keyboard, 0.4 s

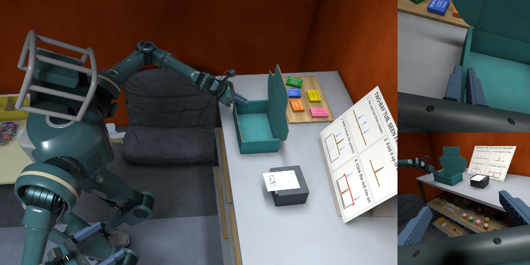R -237 918 453, 75 11 65, 66 -18 -73, 110. L 194 1097 1171, 81 58 6, 8 0 -100, 9. Base. Camera 1972, 0 74 67, 100 0 0

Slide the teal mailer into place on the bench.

L> s1 z19
